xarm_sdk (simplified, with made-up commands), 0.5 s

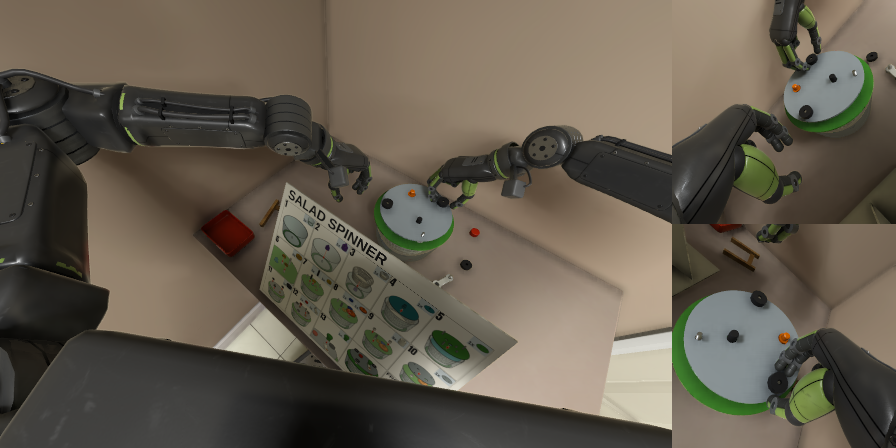R 508 -192 141, -1 0 -100, 46 89 -1, 31, tips 15 24 124, 24 69 125, 6 70 125, -10 40 66, -21 39 60. L 452 36 195, 1 0 -100, -67 74 -1, 34, tips 15 -23 124, 23 -71 125, 6 -71 125, -10 -40 66, -21 -39 60. Base. Head 9 56. Camera 94 10 604, 55 8 -83, 15 -99 0
right.set_servo_cartesian([508.5, -192.4, 141.4, -179.6, -0.3, 152.3])
right.set_gripper_position(274)
right.move_thumb(14.6, 23.5, 124.5)
right.move_index(23.6, 69.5, 125.1)
right.move_middle(6.0, 69.6, 125.4)
right.move_ring(-9.9, 40.3, 65.8)
right.move_little(-21.1, 39.4, 59.5)
left.set_servo_cartesian([452.0, 35.8, 195.3, -179.6, 0.5, -137.6])
left.set_gripper_position(297)
left.move_thumb(15.2, -22.6, 123.9)
left.move_index(23.4, -71.0, 125.1)
left.move_middle(6.5, -71.1, 125.3)
left.move_ring(-9.8, -40.0, 65.7)
left.move_little(-21.5, -38.6, 59.6)
base.move(0.0, 0.0, 0.0)
head.move(8.6, 56.0)

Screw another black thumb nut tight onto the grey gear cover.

right.set_servo_cartesian([507.5, -192.0, 141.3, -179.9, -0.6, 199.0])
right.move_thumb(14.3, 23.1, 124.6)
right.move_index(23.7, 69.9, 125.2)
right.move_middle(6.0, 69.2, 125.6)
right.move_ring(-9.9, 40.4, 65.6)
right.move_little(-20.8, 39.6, 59.4)
left.set_servo_cartesian([452.4, 36.1, 195.6, -179.6, 0.4, -137.6])
left.set_gripper_position(299)
left.move_thumb(15.8, -22.9, 123.9)
left.move_middle(6.5, -71.1, 124.9)
left.move_little(-21.2, -38.6, 59.7)
